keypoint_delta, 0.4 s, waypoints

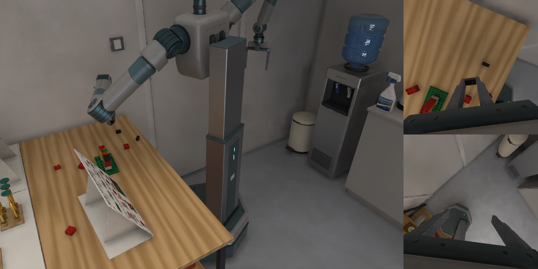R 362 704 1978, 0 100 0, 96 0 -26, 128. L -546 901 1591, -1 100 0, 48 0 88, 30. Base. Camera 1030, 0 53 85, 100 0 0

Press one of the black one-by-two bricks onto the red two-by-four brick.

R500500499499499501499499501 L506476338494500468511500532 B500500500
